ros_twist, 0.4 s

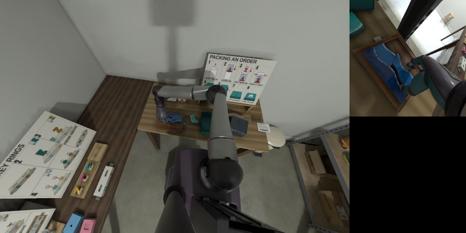R 408 316 837, 18 7 -98, -91 -36 -19, 46, tips 15 16 125, 24 77 125, 6 77 125, -10 40 64, -21 38 57. Base. Camera 7 167 1634, 47 8 -88, 18 -98 0

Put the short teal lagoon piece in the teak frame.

twist: {linear: {x: 0.008, y: 0.003, z: 0.000}, angular: {x: 0.00, y: 0.00, z: 0.00}}
gripper: {position: 0.046}
thumb: {thumb_x: 0.000, thumb_y: 0.000, thumb_z: 0.000}
index: {index_x: 0.000, index_y: 0.000, index_z: 0.000}
middle: {middle_x: 0.000, middle_y: 0.000, middle_z: 0.000}
ring: {ring_x: 0.000, ring_y: 0.000, ring_z: 0.000}
little: {little_x: -0.002, little_y: 0.003, little_z: 0.003}
cmd_vel: {linear: {x: 0.000, y: 0.000}, angular: {z: 0.000}}
